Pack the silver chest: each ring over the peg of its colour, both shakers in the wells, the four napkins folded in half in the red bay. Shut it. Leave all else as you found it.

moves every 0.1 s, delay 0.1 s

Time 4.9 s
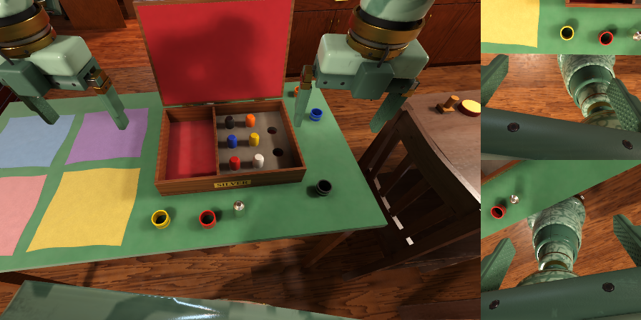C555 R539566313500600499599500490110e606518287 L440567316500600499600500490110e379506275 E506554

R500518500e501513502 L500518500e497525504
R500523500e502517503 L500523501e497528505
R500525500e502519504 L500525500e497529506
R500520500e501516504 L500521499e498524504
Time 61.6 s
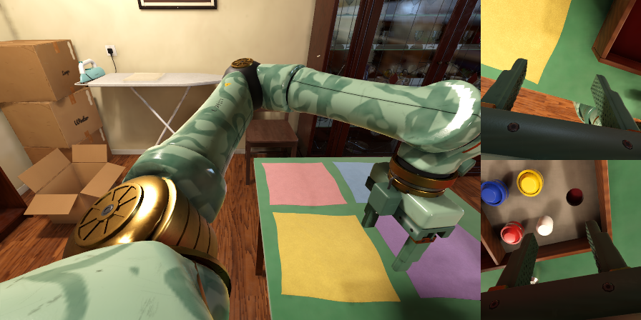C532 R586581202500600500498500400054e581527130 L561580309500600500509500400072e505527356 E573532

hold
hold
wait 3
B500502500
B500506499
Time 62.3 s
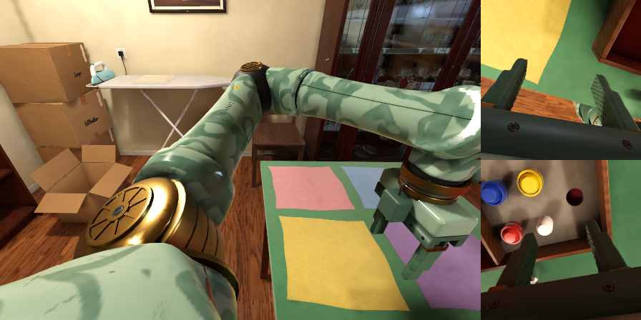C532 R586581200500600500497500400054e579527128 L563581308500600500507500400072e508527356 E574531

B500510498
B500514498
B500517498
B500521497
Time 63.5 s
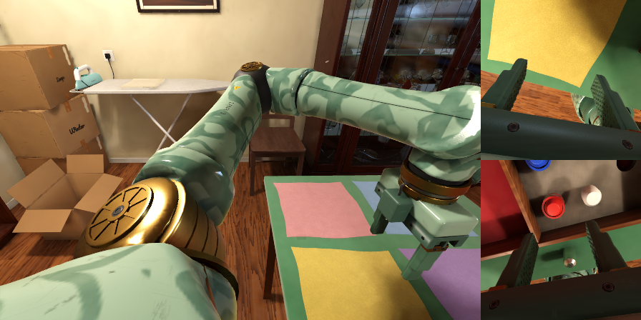C532 R586581200500600500497500400054e580527126 L563581308500600500507500400072e508527354 E574531

B500551492
B500554492
B499556492
B499558491
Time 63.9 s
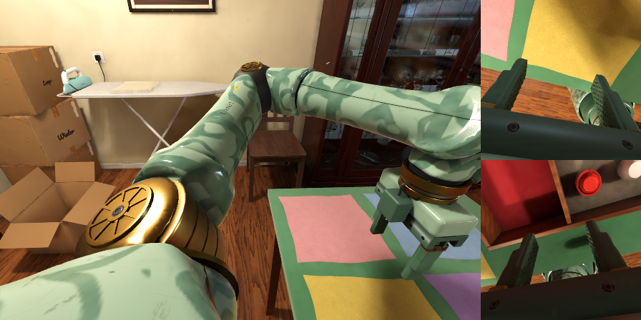C532 R586581200500600500497500400054e580527126 L563581308500600500507500400072e508527353 E574531

B500560491
B500562491
B500563491
B499564490
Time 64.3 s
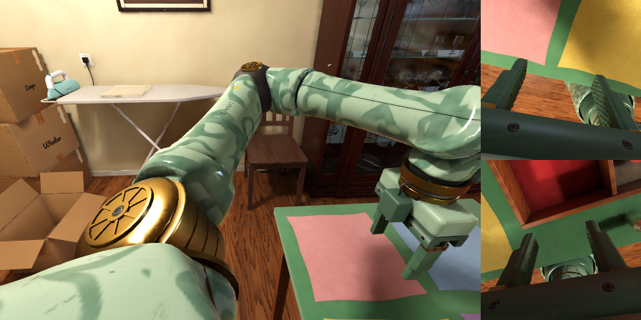C532 R586581200500600500497500400054e580527125 L563581308500600500507500400072e508527353 E574531

B499565490
B500566490
B500566490
B500567490
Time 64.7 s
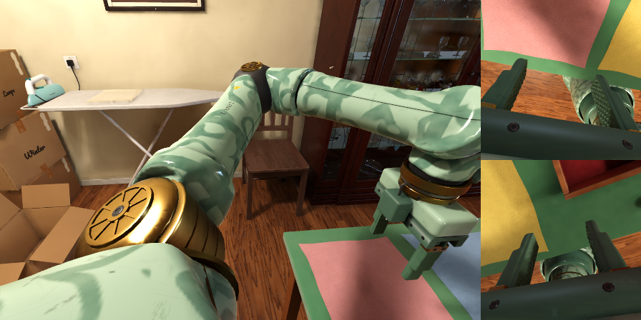C532 R586581200500600500497500400054e581527125 L563581308500600500507500400072e508527353 E574531

B500567490
B499566490
B499565490
B500565490
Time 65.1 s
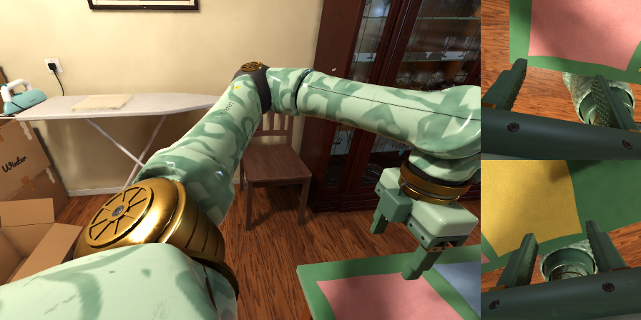C532 R586581200500600500497500400054e581527125 L563581308500600500507500400072e508527353 E574531

B500564490
B500563491
B499561491
B499559491
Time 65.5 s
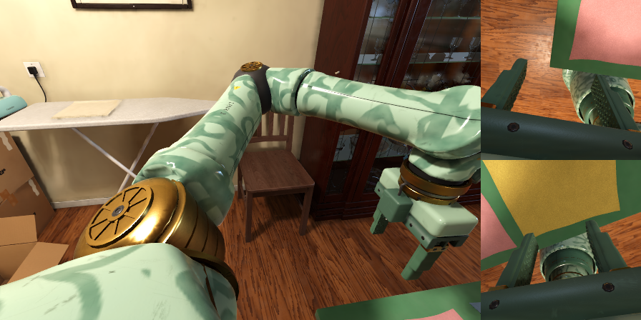C532 R586581200500600500497500400054e580527125 L563581308500600500507500400072e508527353 E574531

B500557491
B500555492
B500553492
B499550492
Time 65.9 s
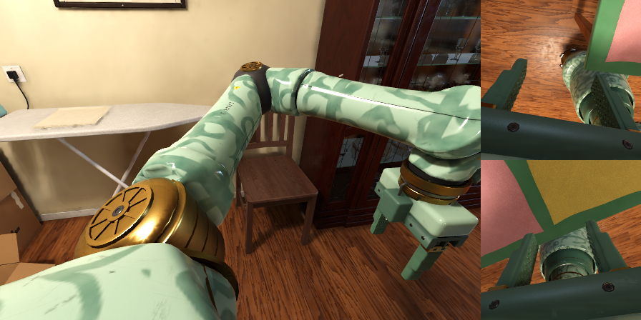C532 R586581200500600500497500400054e580527126 L563581308500600500507500400072e508527353 E574531

B499548493
B500545494
B500542494
B500538494
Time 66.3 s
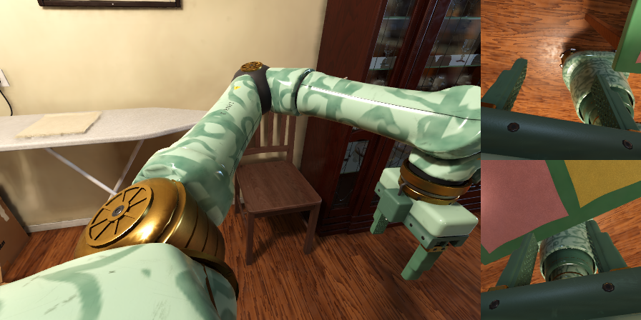C532 R586581200500600500497500400054e580527126 L563581308500600500507500400072e508527354 E574531

B500535494
B499531495
B499527496
B500524497
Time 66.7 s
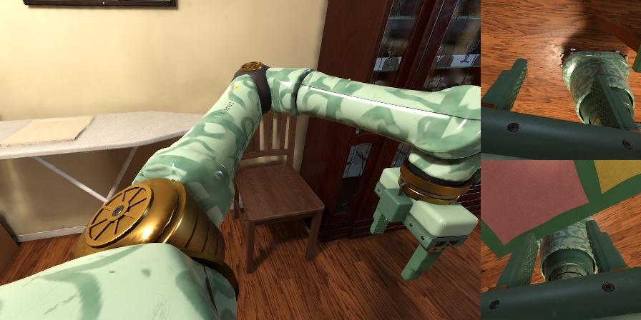C532 R586581200500600500497500400054e580527127 L563581308500600500507500400072e508527354 E574531

B500520497
B500516497
B500512498
B500508499
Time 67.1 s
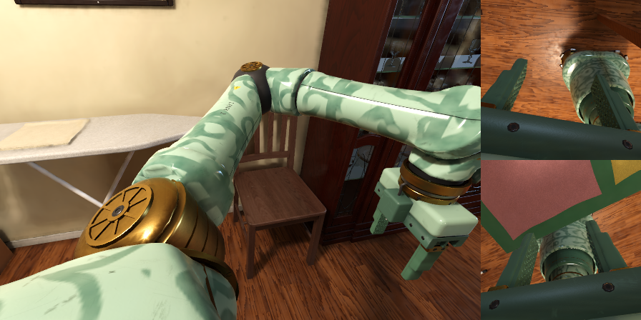C532 R586581200500600500497500400054e580527127 L563581308500600500507500400072e508527355 E574531

B500504500
B500503498
B500505493
B500509486
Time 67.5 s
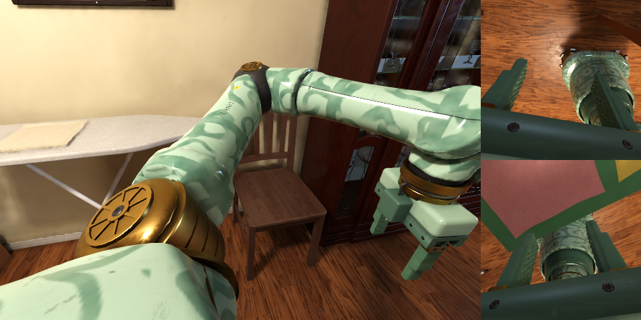C532 R586581201500600500497500400054e580527128 L563581308500600500507500400072e507527356 E574531

B500513480
B500518473
B501522466
B501527460
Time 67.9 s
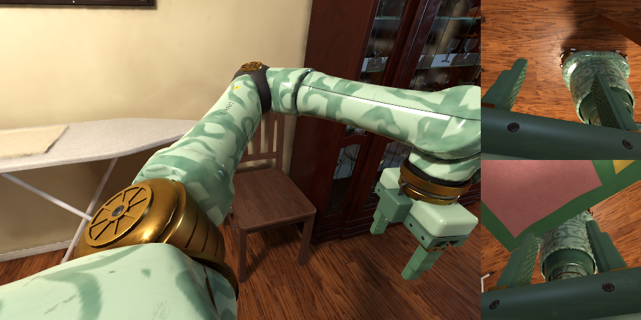C532 R586581201500600500497500400054e581527129 L563581308500600500507500400072e506527355 E574531

B501531454
B502534449
B502538443
B503541438
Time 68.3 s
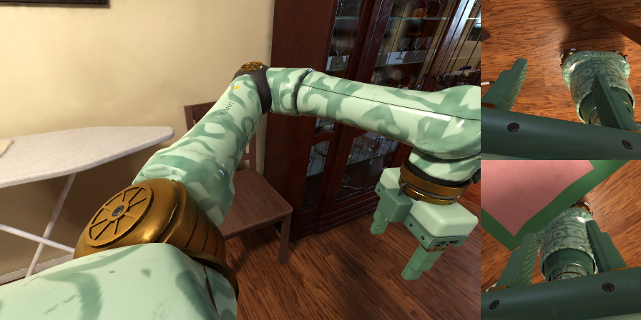C532 R586581200500600500497500400054e582527128 L563581308500600500507500400072e506527355 E574531

B503544433
B503547430
B503549426
B504551422
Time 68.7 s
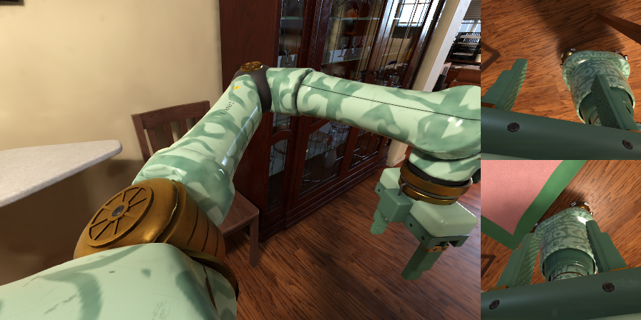C532 R586581200500600500497500400054e583527129 L563581308500600500507500400072e505527354 E574531

B504553420
B504555418
B505556417
B505556416
